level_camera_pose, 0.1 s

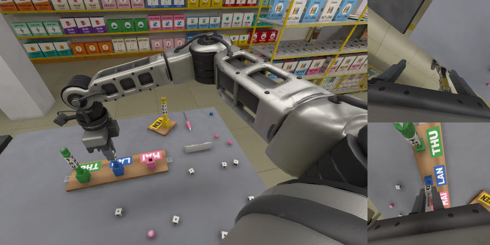R -222 380 301, 0 100 0, -22 0 98, 16. L -506 297 -51, 0 100 0, 77 0 63, 110. Base. Camera 499, 0 65 76, 100 0 0
R445595325500600500478500598016 L374574237500600500577500563110 B500500500

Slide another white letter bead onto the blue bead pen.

R445595325500600500478500597030
